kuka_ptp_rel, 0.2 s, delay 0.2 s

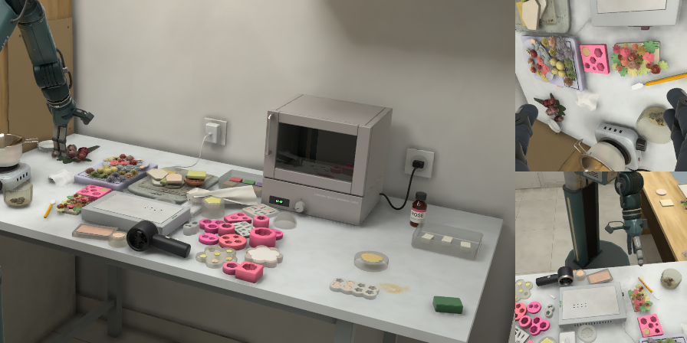R joints 31 15 35 121 -34 -9 -144, 480 -344 224, 43 -31 -85, -58 63 -52, 105, tips 0 -60 122, 10 59 123, -10 59 123. Torso joints 768. Camera -1443 -41 818, 87 -38 -33, -38 -92 7

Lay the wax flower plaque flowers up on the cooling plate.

PTP_REL {A1 -0.53, A2 0.93, A3 0.21, A4 -0.13, A5 -1.01, A6 -0.16, A7 0.66}
GRIP(105.0)
SET_torso({t1 -18.9})
